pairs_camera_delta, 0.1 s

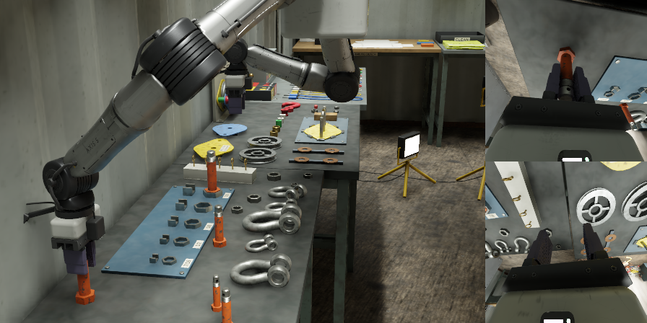R -17 -164 1847, 2 95 31, 14 -31 94, 54. L -300 190 1131, 2 95 30, 23 -30 92, 22. Base. Camera 597, -2 -95 -31

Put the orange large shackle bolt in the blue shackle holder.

R: position x=+0 y=+0 z=+0 | L: position x=+1 y=-13 z=-2 grip=-22
